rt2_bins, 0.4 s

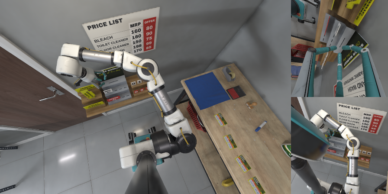R 526 179 264, 26 -24 -94, 96 2 26, 21, tips 0 -17 199, 15 8 199, -14 9 199. Base. Camera 64 -16 955, 36 -9 -93, -24 -97 0

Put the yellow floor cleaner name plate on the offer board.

0 128 128 128 116 132 145 224 128 128 128 128 128 128 128 128 128 128 128 128
